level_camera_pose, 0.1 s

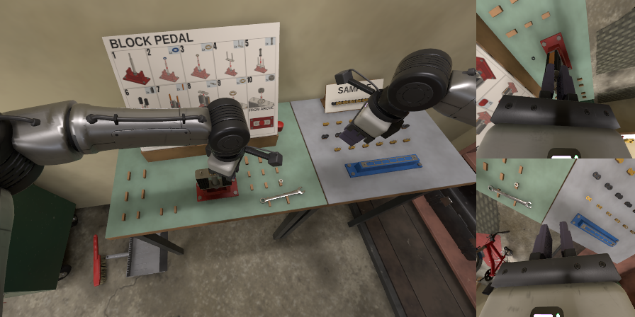R 267 401 296, -13 98 11, 64 0 77, 17. L -21 465 235, 0 100 1, -40 0 -92, 9. Base. Head -8 60. Camera 604, 0 87 50, 100 0 0
R567600324487598511564500577017 L495616309500600501460500408009 B500500500 E500500

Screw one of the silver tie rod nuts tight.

L494616307500600500418500442007
